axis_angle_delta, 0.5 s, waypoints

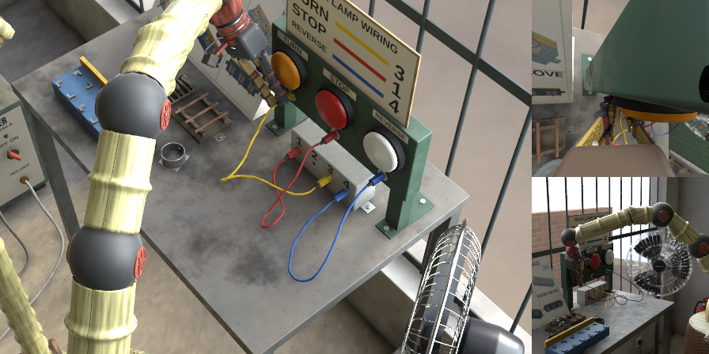R 611 403 1002, 30 -41 -86, 17 -87 47, 15. Camera -31 -650 2345, 30 52 -80, 86 -51 0

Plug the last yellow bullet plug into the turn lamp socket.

position: 0.4 0.0 -0.1; rotation: 0.25 -0.91 0.33 1.4; gripper: 0.0
